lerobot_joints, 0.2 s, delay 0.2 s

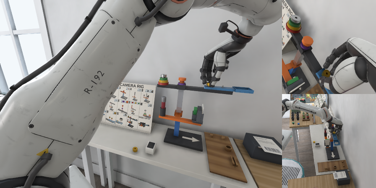R joints 19 32 58 8 93 -99, 727 -84 355, -2 3 -100, 66 75 1, 22, tips 27 45 177, 33 91 178, 2 84 178, -14 59 88, -31 57 79. Torso joints 472. Camera 74 -211 481, 72 62 -31, 65 -76 1
{"j1.pos": 19.0, "j2.pos": 32.2, "j3.pos": 58.5, "j4.pos": 8.5, "j5.pos": 92.6, "j6.pos": -99.1, "grip.pos": 16, "thumb_x.pos": 26.8, "thumb_y.pos": 44.5, "thumb_z.pos": 176.8, "index_x.pos": 33.1, "index_y.pos": 91.4, "index_z.pos": 178.0, "middle_x.pos": 2.4, "middle_y.pos": 83.7, "middle_z.pos": 177.9, "ring_x.pos": -14.2, "ring_y.pos": 59.2, "ring_z.pos": 88.0, "little_x.pos": -31.0, "little_y.pos": 57.3, "little_z.pos": 79.3, "t1.pos": 472.0}

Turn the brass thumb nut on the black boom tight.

{"j1.pos": 19.0, "j2.pos": 32.3, "j3.pos": 58.4, "j4.pos": 8.4, "j5.pos": 92.6, "j6.pos": -99.1, "grip.pos": 5, "thumb_x.pos": 14.9, "thumb_y.pos": 56.7, "thumb_z.pos": 174.8, "index_x.pos": 38.7, "index_y.pos": 74.7, "index_z.pos": 176.4, "middle_x.pos": 15.3, "middle_y.pos": 85.3, "middle_z.pos": 176.2, "ring_x.pos": -14.3, "ring_y.pos": 59.2, "ring_z.pos": 87.8, "little_x.pos": -30.4, "little_y.pos": 57.3, "little_z.pos": 78.8, "t1.pos": 472.0}
